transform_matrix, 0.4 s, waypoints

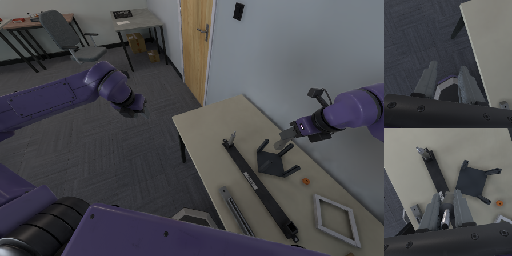R 447 -278 323, 30 12 -95, 37 -93 0, 23. L 447 280 323, 35 3 -94, 10 -100 1, 38. Base. Camera 125 14 707, 60 11 -79, 18 -98 0
right matrix: 0.881 0.370 0.295 0.447 0.351 -0.929 0.119 -0.278 0.318 -0.001 -0.948 0.323; gripper: 0.023
left matrix: 0.933 0.098 0.345 0.447 0.094 -0.995 0.027 0.280 0.346 0.007 -0.938 0.323; gripper: 0.038
base: 0.000 0.000 0.000

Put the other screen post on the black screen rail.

right matrix: 0.881 0.363 0.304 0.445 0.343 -0.932 0.118 -0.280 0.326 0.000 -0.945 0.324; gripper: 0.014
left matrix: 0.933 0.098 0.346 0.447 0.094 -0.995 0.028 0.279 0.347 0.006 -0.938 0.323
base: 0.000 0.000 -0.188
